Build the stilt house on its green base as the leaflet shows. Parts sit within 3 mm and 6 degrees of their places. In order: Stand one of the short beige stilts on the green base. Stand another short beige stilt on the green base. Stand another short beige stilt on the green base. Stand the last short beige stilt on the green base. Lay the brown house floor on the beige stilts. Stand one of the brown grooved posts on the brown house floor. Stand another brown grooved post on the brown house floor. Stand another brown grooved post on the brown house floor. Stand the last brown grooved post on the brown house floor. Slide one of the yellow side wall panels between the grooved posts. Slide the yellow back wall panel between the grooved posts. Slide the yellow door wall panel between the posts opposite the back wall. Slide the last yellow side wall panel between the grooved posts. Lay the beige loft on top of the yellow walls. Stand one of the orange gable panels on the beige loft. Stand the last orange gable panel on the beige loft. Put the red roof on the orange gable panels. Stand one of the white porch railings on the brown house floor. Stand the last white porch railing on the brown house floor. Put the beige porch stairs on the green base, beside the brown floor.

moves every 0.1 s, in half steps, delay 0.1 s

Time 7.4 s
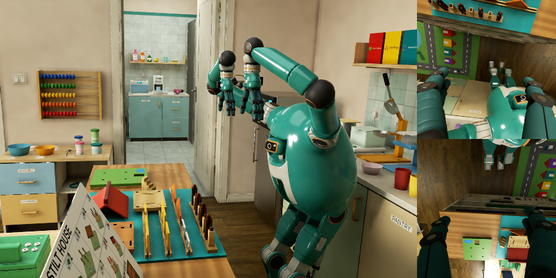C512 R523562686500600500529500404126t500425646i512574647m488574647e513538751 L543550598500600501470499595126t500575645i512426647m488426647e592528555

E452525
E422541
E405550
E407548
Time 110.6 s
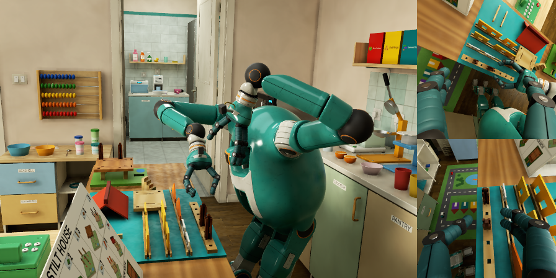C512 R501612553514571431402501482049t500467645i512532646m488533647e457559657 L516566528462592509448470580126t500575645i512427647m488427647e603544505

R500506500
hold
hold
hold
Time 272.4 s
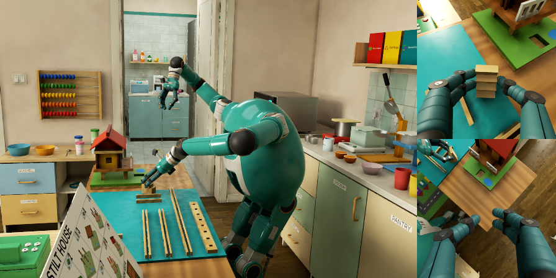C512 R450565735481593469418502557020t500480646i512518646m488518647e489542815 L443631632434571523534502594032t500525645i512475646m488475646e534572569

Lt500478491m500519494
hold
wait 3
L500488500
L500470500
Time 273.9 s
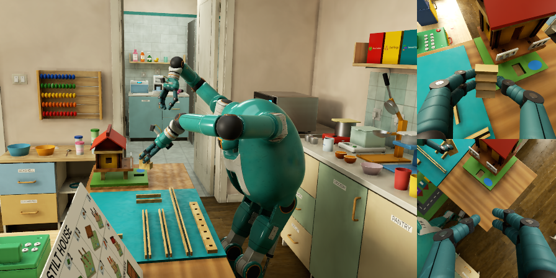C512 R450565735481593469418502557020t500480646i512518646m488518647e489542815 L437607647431571511518501598030t500523645i512476646m488476646e523561577

L464478596500468502500e412486608
L463480598500468502500e420482619
L464488596500468502500
L467504588500470502500
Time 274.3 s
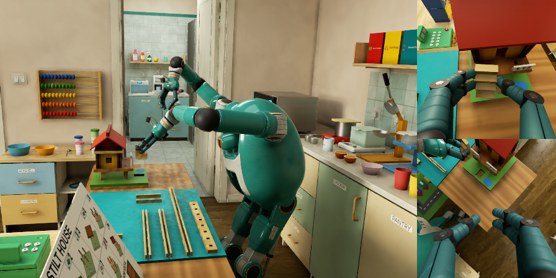C512 R450565735481593469418502557020t500480646i512518646m488518647e489542815 L428602668430571494493501600030t500523645i512476646m488476646e503558601

L476534561500478502500
L488564533500488502500
L495580511
L500580502502500500500
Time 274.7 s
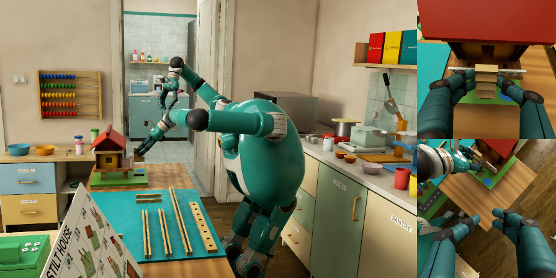C512 R450566736481593469418502557020t500480646i512518646m488518647e489542815 L424612679431570484479501598030t500523645i512476646m488476646e494562620

L502564500
L502544500
L500524500
hold
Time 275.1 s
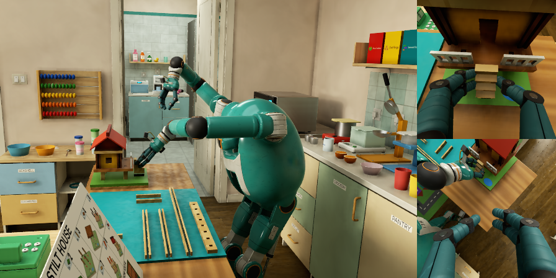C512 R450565735481593469418502557020t500480646i512518646m488518647e489542815 L424624679431570485479501598030t500523645i512476646m488476646e494570621

hold
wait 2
L500502500502500502500
L500508500507500505500
L502512498511500507500
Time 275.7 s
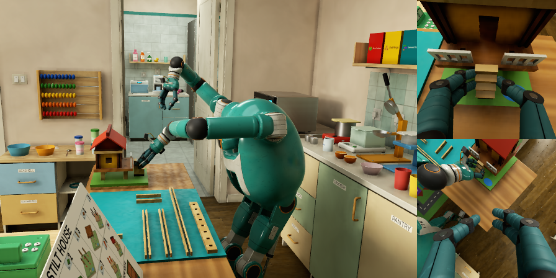C512 R450565735481593469418502557020t500480646i512518646m488518647e489542815 L424625679430570485479499598030t500523645i512476646m488476646e494571621

L502510496509500509500
L502510496507500507500
L504506499
L506504497502500502500
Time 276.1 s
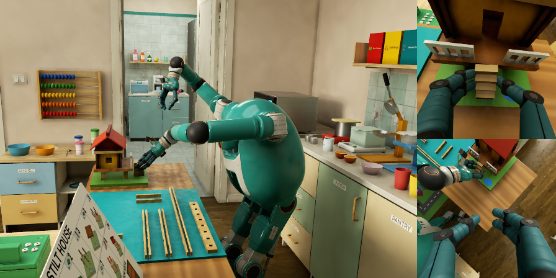C512 R450565735481593469418502557020t500480646i512518646m488518647e489542815 L424627679426567490479492597030t500523645i512476646m488476646e495574617

L509502495
L507502495498500498500
L502504498495500493500
L498508502493500491500
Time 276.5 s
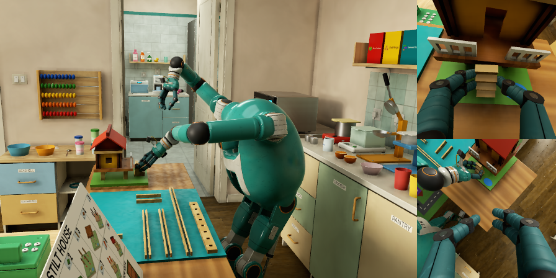C512 R450565735481593469418502557020t500480646i512518646m488518647e489542815 L425627678426567490479492598030t500524645i512476646m488477646e495575616

L496510503491500491500
L496510503491500491500
L496508503493500493500
L496508503495500495500
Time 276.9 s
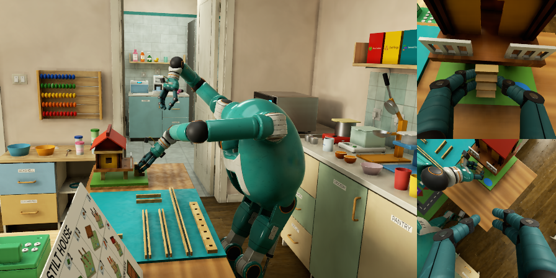C512 R450566735481593469418502557020t500480646i512518646m488518647e489542815 L424629679430570486479499598030t500524645i512476646m488477646e494574620

L498508504
L498504502
L498502500500500498500
hold
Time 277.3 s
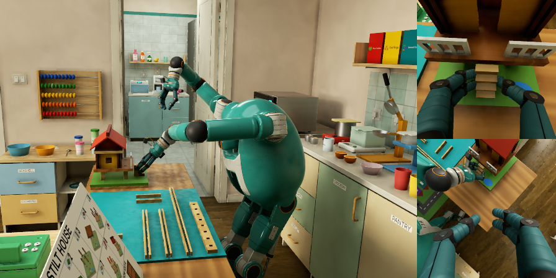C512 R450565735481593469418502557020t500480646i512518646m488518647e489542815 L424630679432571485479501598030t500524645i512476646m488477646e494574622

hold
Lt500484495i500513496m500513496
Lt500495499i500504499m500504499
L500500500t500501500i500499500m500499500
Lt500502500i500498500m500498500
Lt500503500i500497500m500497500
L500498500t500504500i500496500m500496500
L512488502t500510500i500490500m500490500
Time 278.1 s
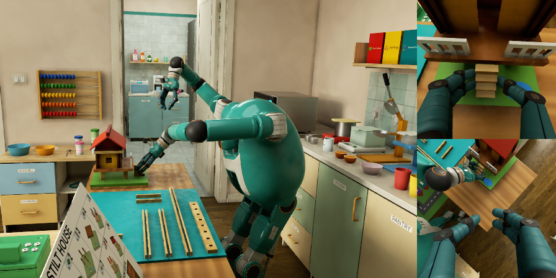C512 R450566735481593469418502557020t500480646i512518646m488518647e489542815 L424630679432572485479501598036t500527645i512474646m488474646e494574622

L528474506
L541460509i500494500
L551450511
L553444511
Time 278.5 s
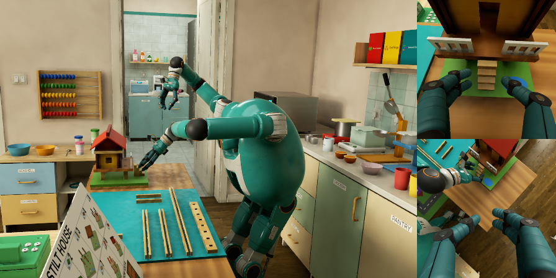C512 R450565735481593469418502557020t500480646i512518646m488518647e489542815 L429625681432572485479501598053t500536645i512465646m488465646e494571620

L555444511
L553444513
L551448511
L541458509
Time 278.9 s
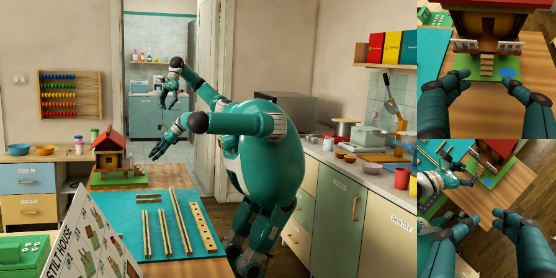C512 R450565735481593469418502557020t500480646i512518646m488518647e489542815 L441613683432572485479501598055t500536645i512464646m488464646e495564619

L530470506
L514484504
hold
L500500500
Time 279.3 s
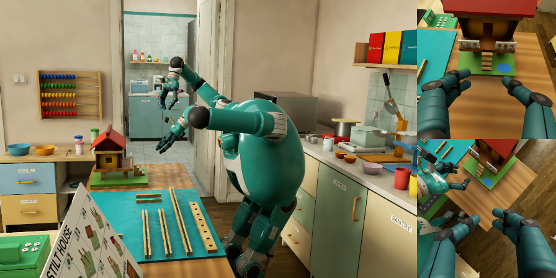C512 R450565735481593469418502557020t500480646i512518646m488518647e489542815 L448606684432572485479501598055t500536645i512464646m488464646e495559619

hold
hold
hold
hold
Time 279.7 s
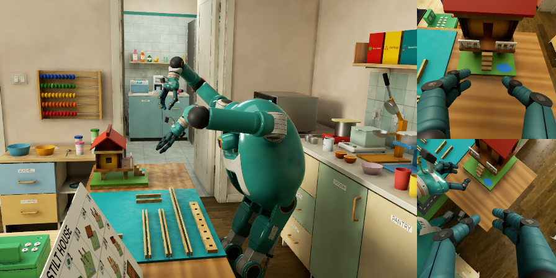C512 R450565735481593469418502557020t500480646i512518646m488518647e489542815 L448606684432572485479501598055t500536645i512464646m488464646e495559619

hold
hold
hold
hold
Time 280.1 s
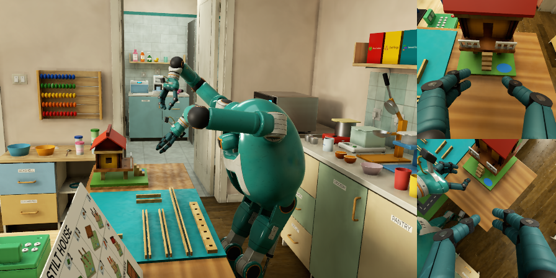C512 R450565735481593469418502557020t500480646i512518646m488518647e489542815 L448606684432572485479501598055t500536645i512464646m488464646e495559619

done
